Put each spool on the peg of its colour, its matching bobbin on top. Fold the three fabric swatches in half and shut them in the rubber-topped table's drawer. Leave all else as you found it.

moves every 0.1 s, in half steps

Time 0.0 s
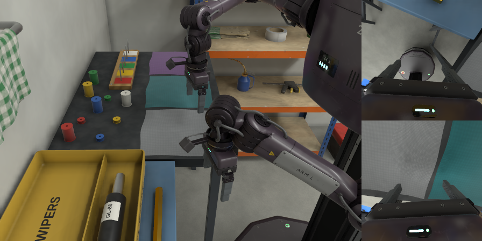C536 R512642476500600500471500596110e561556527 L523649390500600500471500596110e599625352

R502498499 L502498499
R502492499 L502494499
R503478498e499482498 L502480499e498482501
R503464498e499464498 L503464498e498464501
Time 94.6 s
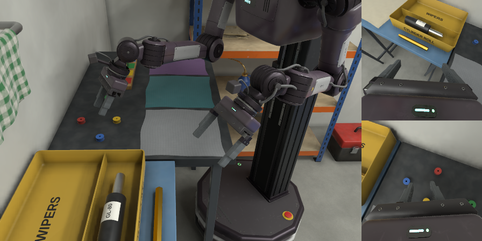C536 R434638453454585474451499587044e526610522 L516623393437571468455500589110e616610464

R514512430498492501500e481488482
R512518435500494500500e481488482
R502540458500496500500e486490488
R494564482e495496494
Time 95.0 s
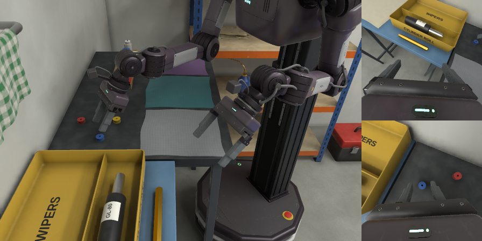C536 R436644440454585473447499585047e521607519 L516623393437571468455500589110e616610464

R493554498e502498496
R498530501
R502512503
R502506503
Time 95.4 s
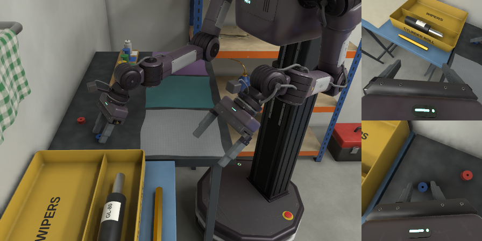C536 R435652439455585472447499585047e522607519 L516623393437571468455500589110e616610464

hold
R500500503
hold
hold
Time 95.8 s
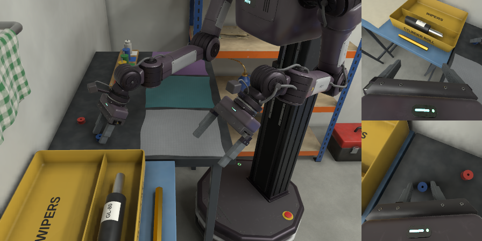C536 R435653439455585472447499585047e522607519 L516623393437571468455500589110e616610464

hold
hold
R501498504
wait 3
R501500502500500500497
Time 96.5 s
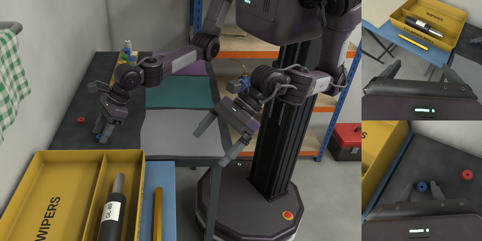C536 R434652439455585472447499585047e522607519 L516623393437571468455500589110e616610464

hold
R501498502
R501496502498500501497
hold
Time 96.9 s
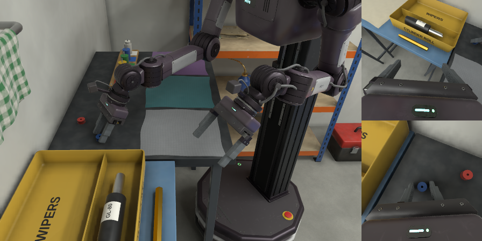C536 R435652439454584472447499585041e522607519 L516623393437571468455500589110e616610464

R501500504500500500497
hold
R501498502500500500497
hold
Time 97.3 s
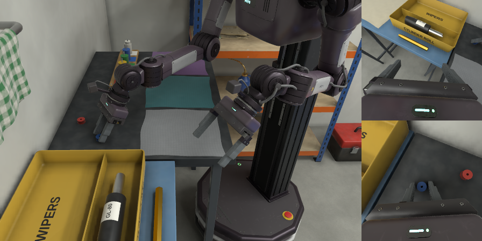C536 R434653439454585472447499585035e522607519 L516623393437571468455500589110e616610464

R501498502500500500497
R501498502
R501498502500500500497
hold
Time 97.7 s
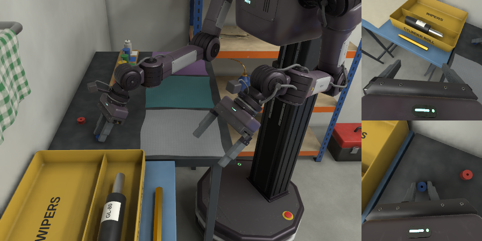C536 R434652439455585472447499585029e522607519 L516623393437571468455500589110e616610464

R501498502499500498497
hold
R501498502500500500497
hold
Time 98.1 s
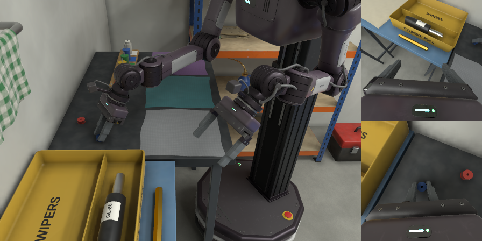C536 R434652439455585472447500585025e522607519 L516623393437571468455500589110e616610464

R501500502500500500497
hold
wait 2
R499456508
R496420518
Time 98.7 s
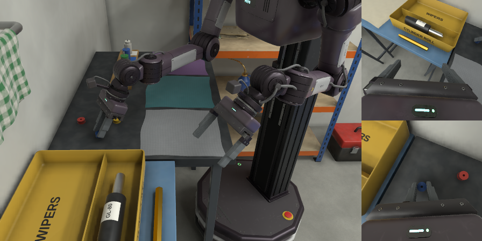C536 R434646440455585472447500585025e522607519 L516623393437571468455500589110e616610464

R493430549498506501500
R492460580498510501500
R489476595500512500500
R487478597500512500500
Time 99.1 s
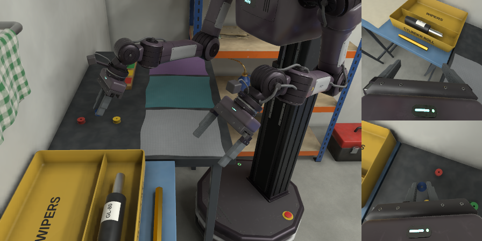C536 R432638457453585475453500588025e523610528 L516623393437571468455500589110e616610464

R489478595500512500500
R489478595500512500500
R490478597500512500500
R491478596500512500500
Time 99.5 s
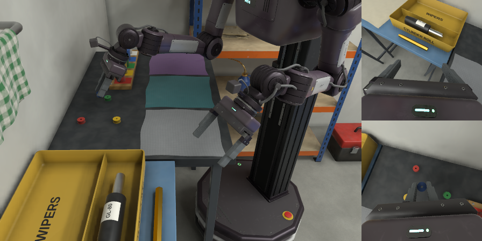C536 R429633478451584479461501592025e527613536 L516623393437571468455500589110e616610464

R490478594502514499500
R489478595503514500500
R489478595501512502500
R490478594500512500500
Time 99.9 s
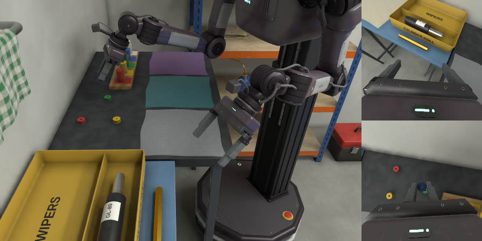C536 R427628499449585484470500595025e531614542 L515623393437571468455500589110e616610464

R499484592500514500500
R505490593500516500500
R507494593500516500500
R507494593500516500500
